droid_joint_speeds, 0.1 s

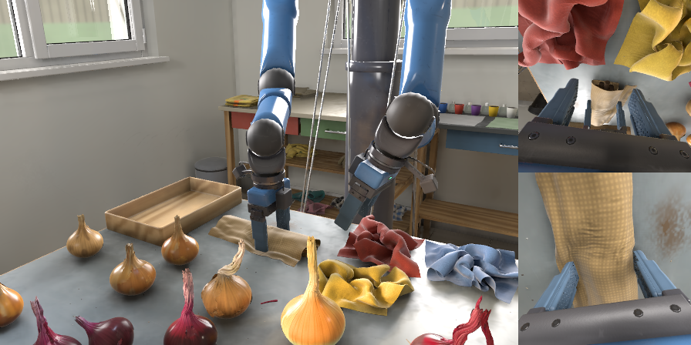R joints -30 36 50 2 -89 -62, 545 67 16, -6 0 -100, -100 -4 6, 77. L joints 15 16 93 27 -112 -96, 519 241 98, 3 -42 -91, 100 0 4, 70. Torso joints 655. Base. Camera 1262 589 452, -75 -58 -31, -60 80 -3

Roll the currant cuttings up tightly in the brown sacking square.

[0.01, 0.05, -0.10, 0.01, 0.03, -0.01, 0.11, 0.00, 0.00, 0.00, 0.00, 0.00, 0.00, 0.25, 0.000, 0.000, 0.000, 0.00]
